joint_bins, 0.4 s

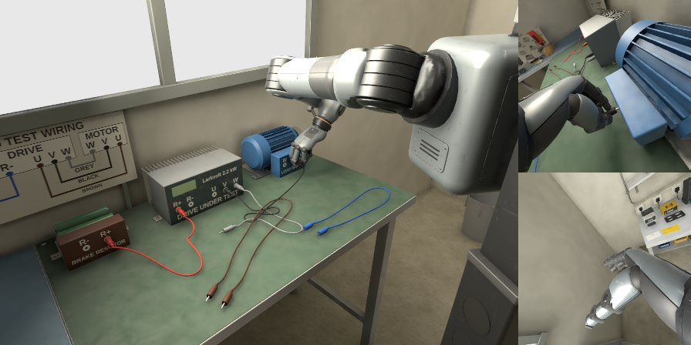R joints 6 86 51 121 -99 92 -56, 450 -306 566, 76 52 -39, 42 -85 -32, 96, tips 17 -13 122, 29 106 123, 6 107 125, -18 107 121. L joints 74 44 -89 67 -107 100 -14, 565 248 52, 16 9 -98, 55 -83 1, 5, tips 17 -37 123, 25 -59 124, 6 -58 123, -14 -42 56. Torso joints 674. Base. Camera -474 517 566, 88 -11 -46, -14 -99 -3

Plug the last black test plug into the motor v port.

128 129 127 128 128 127 128 255 128 128 128 128 128 128 128 128 128 128 128 128 128 127 128 123 128 127 124 0 129 121 124 127 132 127 128 132 126 128 128 128 128 128 128 128
